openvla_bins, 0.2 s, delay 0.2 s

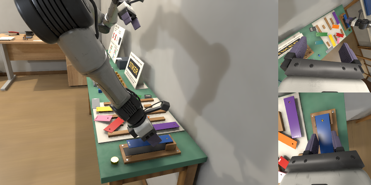R 49 157 663, 53 68 51, 29 42 -86, 39. L -34 -362 987, 41 90 -13, -43 6 -90, 94. Base. Camera 465, 6 -90 -42

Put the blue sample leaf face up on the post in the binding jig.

129 129 128 128 128 128 79 128 128 128 128 128 128 255 128 128 128
